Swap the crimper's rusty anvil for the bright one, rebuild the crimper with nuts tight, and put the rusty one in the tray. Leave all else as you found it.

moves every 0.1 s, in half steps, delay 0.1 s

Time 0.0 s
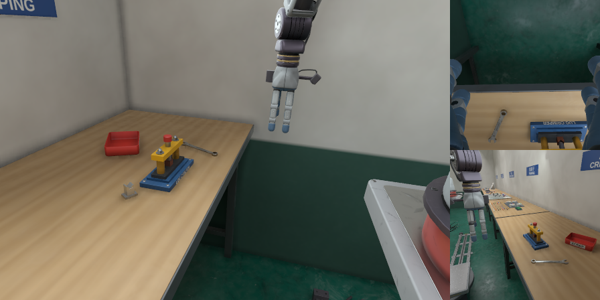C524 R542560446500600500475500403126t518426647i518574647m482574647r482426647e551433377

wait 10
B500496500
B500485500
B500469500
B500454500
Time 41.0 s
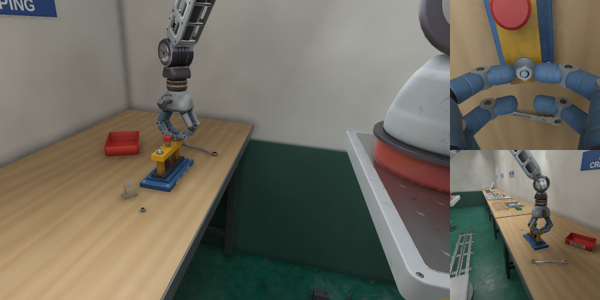C524 R467581455500600500407500537015t518484631i518516630m482516630r482484630e509448408

Rt500504500i500496500m500495500r500504500
Rt500500499i500498499m500499499r500501499
R500500500t500502497i500495496m500497497r500503497
R500490500t500504496i500492495m500495496r500506496
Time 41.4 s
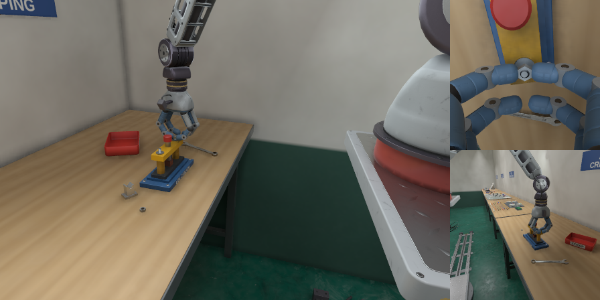C524 R467581455500600500407500537010t518487631i518513631m482511630r482489630e509448408

R500478500
R500456500t501505498i500492497m500496498r500505498
R503446498t501505498
R519460492i500492497m500497500
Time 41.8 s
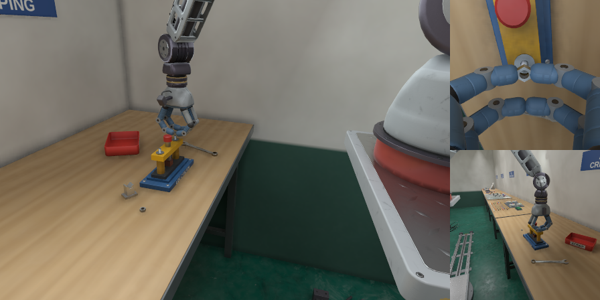C524 R467577455500600500407500537009t518488630i518512630m482507627r482494627e510445407

R539492488
R561532483
R575562480
R581584478
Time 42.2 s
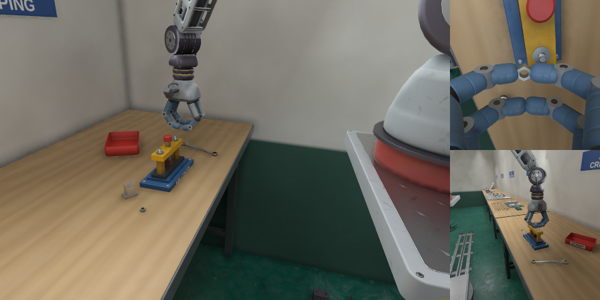C524 R474574453500600500407500537008t519488630i518512630m482507628r482494627e514440406

R577592478
R564594481
R549592485
R531576491
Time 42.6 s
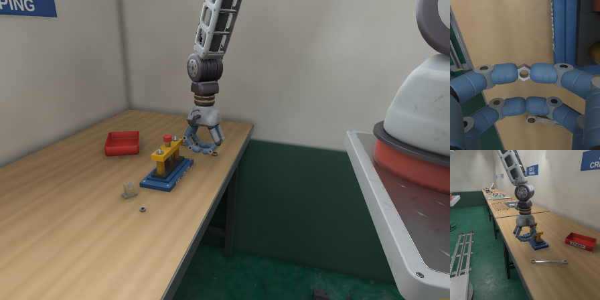C524 R489592449500600500407500537008t519488630i518512630m482507628r482494627e516446413

R516556495
R506534498
R502522499
hold
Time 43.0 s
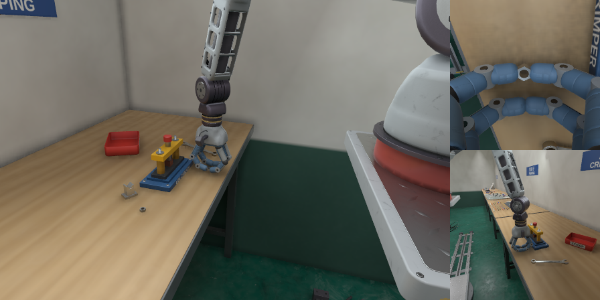C524 R493604447500600500407500537008t519488630i518512630m482507628r482494627e516455416

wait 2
Rt500504498i501494497m500499499r500502499
Rt500501500i500498500m500499500r500501500
Rt500499500i500500501m500501500r500499500
Ri500501500
R500500500t500499500m500501500r500499500
R498496501t500499500i500502500m500501500r500499500
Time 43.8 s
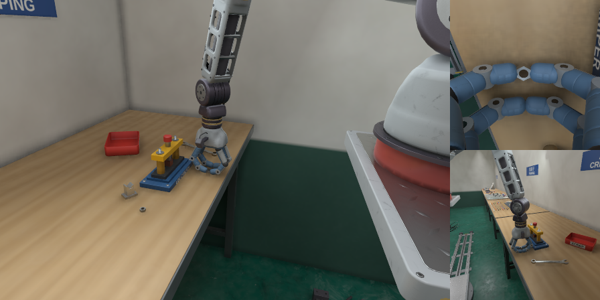C524 R493605448500600500407500537010t519486630i518512631m482507628r482493628e516456417

R498476501t500497500i500503500m500503500r500497500
R497450500500498500500t500493501i500508500m500509501r500491501
R490422497500496500500t500491501i500510500m500513502r500487502
R481408495500494500500t500490500i500511500m500515502r500485502
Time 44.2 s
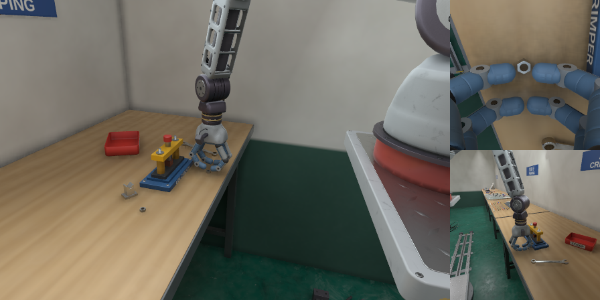C524 R493601448500600500407500537017t519483631i518516630m482510628r482490628e516452415

R468406492500492500500t500490500i500511500m500515501r500485501
R459412486500492500500t500492500m500511501r500489501
R447424483500494500500
R435436482500494500500
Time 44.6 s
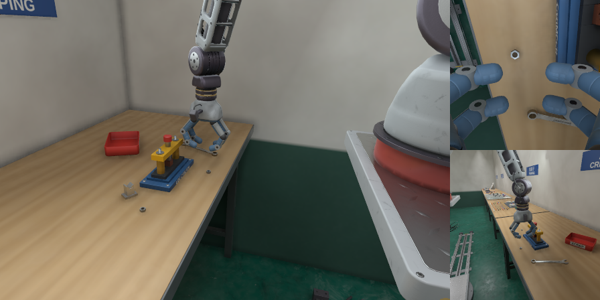C524 R487583446500600500405500532042t519471631i518528631m482527630r482473630e517438408

R423452479499494498500r500498500
R419464477499494498500t499501499m500501500
R419482477500494500500
R426500479
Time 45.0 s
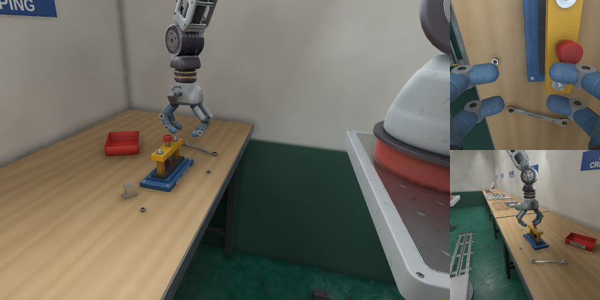C524 R473572442500600500404500528045t519469631i518530631m482530631r482470630e512433400

R448534485500496500500
R474560492
R493566498
R497552500
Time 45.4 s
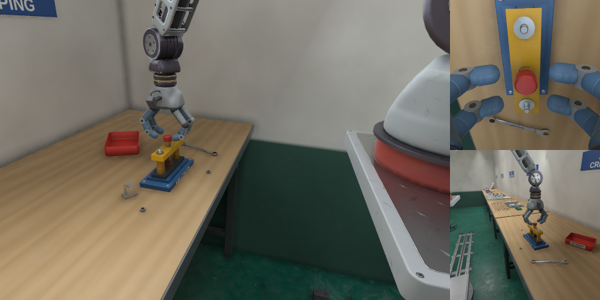C524 R462577438501600500403501526045t518470630i518530631m482530631r482469630e505440399

R500536500
R500524500
hold
hold
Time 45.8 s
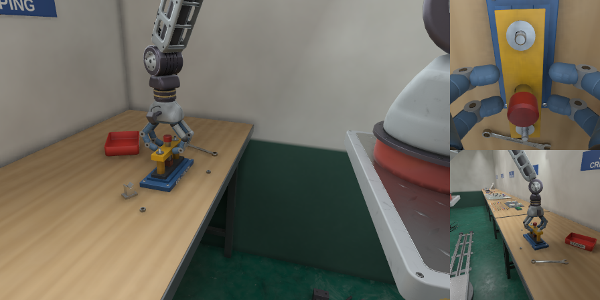C524 R462585438500600500403500526045t518470630i518530631m482530631r482469630e503446400

hold
R502502499t500503500i500498500m500498500r500502500
R503502500t500506500i500495500m500495500r500505500
R503502500t500509500i500491500m500491500r500508500
Rt500509500i500495500m500493500r500510500
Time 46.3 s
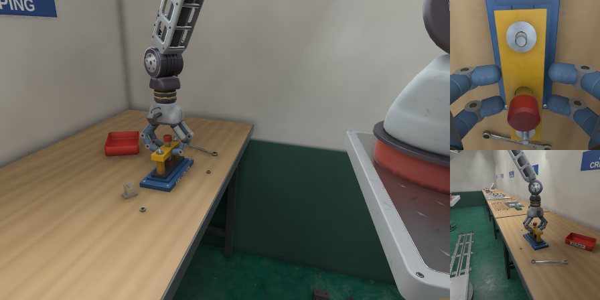C524 R462586438500600500403500526041t518472630i518529631m482529631r482471630e503446401

Rt500497500i500495500m500495500r500505500
Rt500498499i500496498m500496498r500503499
R500494500t500505496i500486493m500486493r500511494
R502486499t500513494i500479488m500479488r500521488
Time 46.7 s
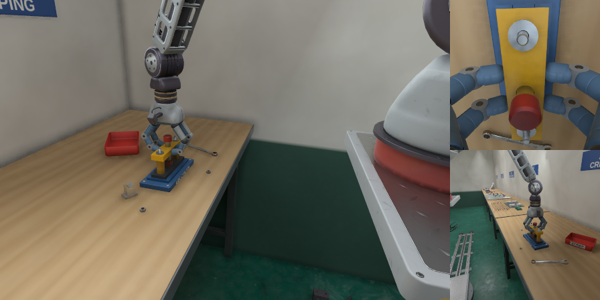C524 R462586438500600500403500526035t518474631i518524631m482524631r482476631e503446401

R500474500t500514494i500477487m500477487r500524486
R500468500r500523487
R500464500t501512494r500522488
R500462500
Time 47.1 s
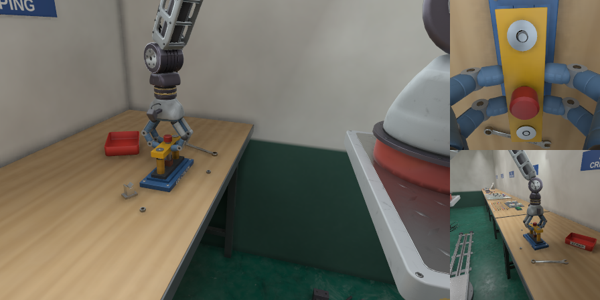C524 R462582438500600500403500526031t518476630i518523630m482523630r482477630e504444400

R499446498
R495424494
R480424478
R461442457
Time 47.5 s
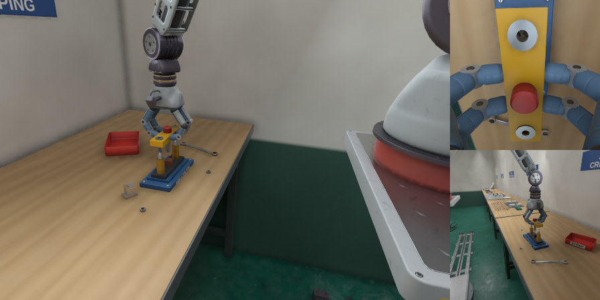C524 R462573438500600500403500526030t519476630i518523630m482523630r482477630e506437397

R440474433
R428494417
R421510407
R418516404
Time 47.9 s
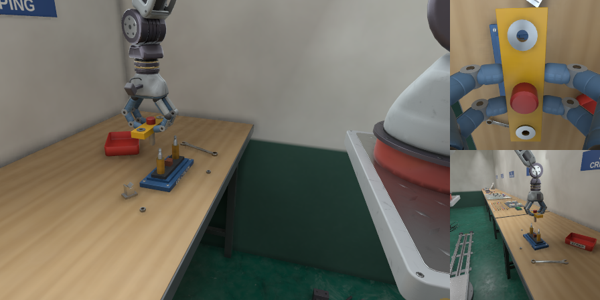C524 R451566426500600500403500526030t519476630i518523630m482523630r482477630e502433388

R418518404
R418520404
R418520404
R419520406
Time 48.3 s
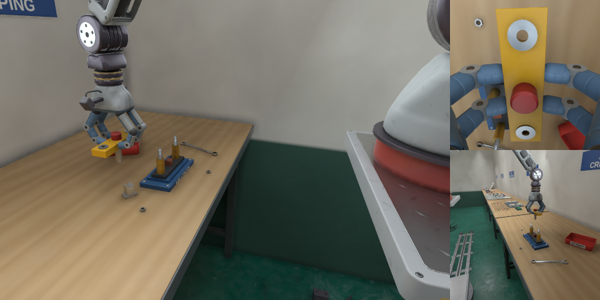C524 R435570407501600500403501526030t519476630i518523630m482523630r482477630e491438377

R424526412
R436536423
R456558450
R479580476
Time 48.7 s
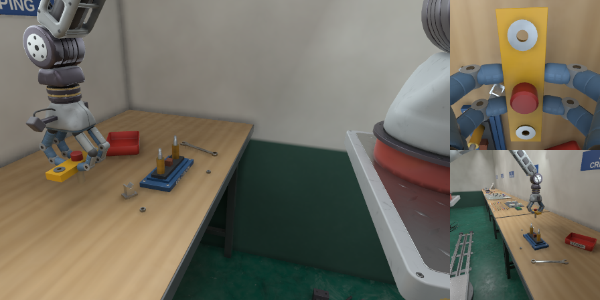C524 R420577389501600500403501526030t519476630i518523630m482523630r482477630e482446367

R495598494
R499600498
R501582502
R501558502
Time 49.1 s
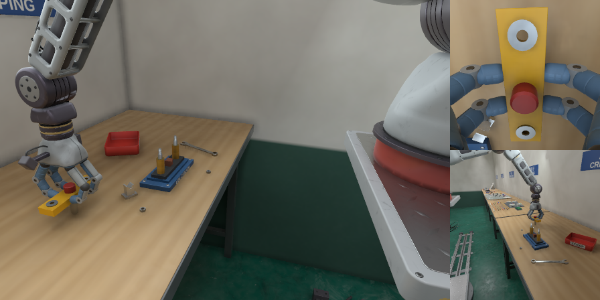C524 R417595385501600500403501526030t519476630i518523630m482523630r482477630e476461366

R500534500
R500520500
hold
hold
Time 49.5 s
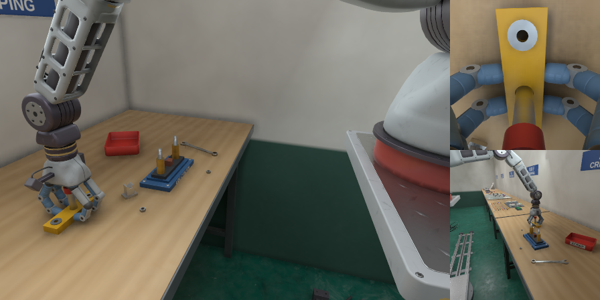C524 R417605385500600500403500526031t519476629i518523630m482523630r482477630e474469367

hold
R500502500t500506497i500488495m500488495r500512495
Rt500499500i500499500m500499500r500501500
Ri500500501m500501500r500500501
Ri500501500r500500501
R502500499t500499500m500501500r500500499
R502496499i500501499r500500499
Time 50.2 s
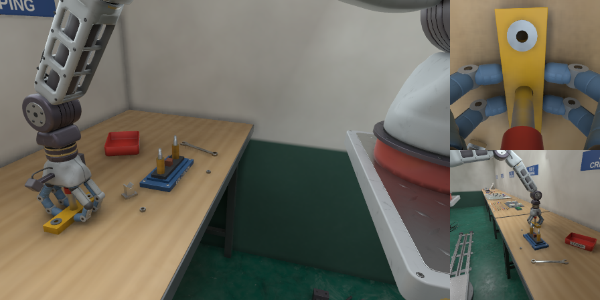C524 R417605385500600500403500526034t519475629i518524631m482524630r482475631e474469367

R500472500t500495500i500505500m500505500r500495499
R501444502t500492504i500510502m500510502r500491502
R502414503t500492505i500511504m500511504r500491504
R505402506i500507503m500507503
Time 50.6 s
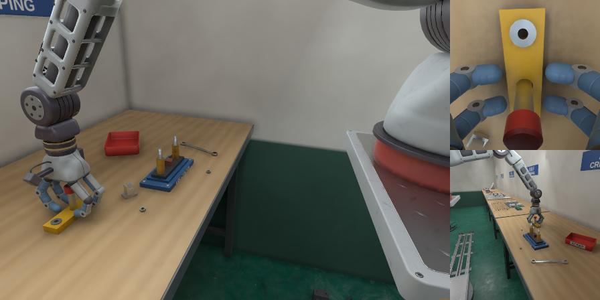C524 R417600385500600500403500526042t519470630i518528631m482528631r482471631e475465367

R520408522t499499501i500502502m500502502r500498502
R539428543500500500500t499500500
R561454572
R573470588
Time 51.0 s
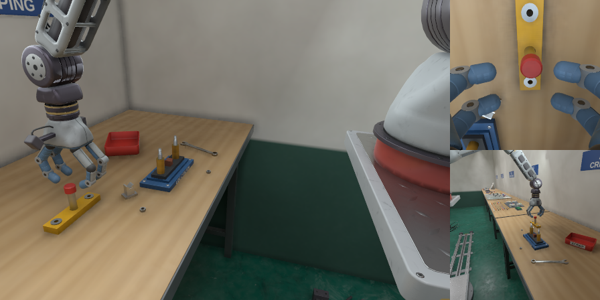C524 R421582390500600500403500526053t518466634i518535634m482535634r482465634e481449368

R584482599
R587486602
R588490604
R588490604
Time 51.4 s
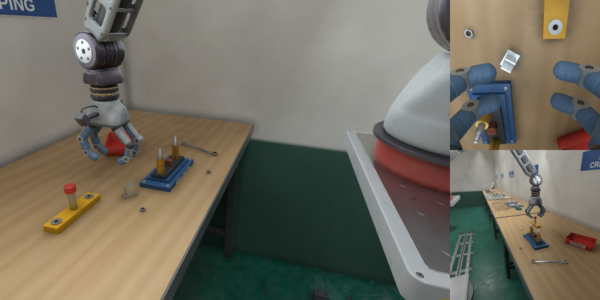C524 R437577409500600500403500526053t518466634i518535634m482535634r482466634e490442380

R587494602
R583502597
R572522583
R556542566
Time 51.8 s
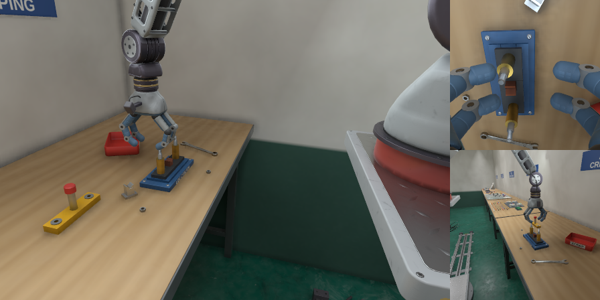C524 R454576429500600500403500526053t518466634i518535634m482535634r482466634e501439393

R532570538
R512586516
R503584500
R500566500
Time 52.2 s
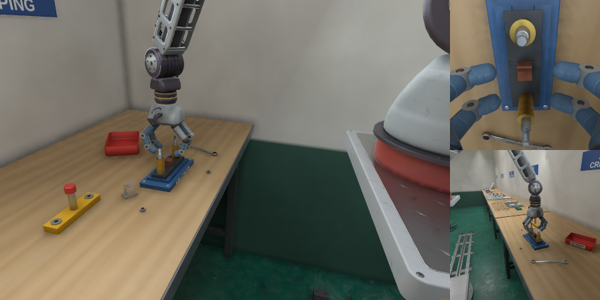C524 R462589438500600500403500526053t518466634i518535634m482535634r482466634e502448401

R500544500
R500528500
R500512500
hold
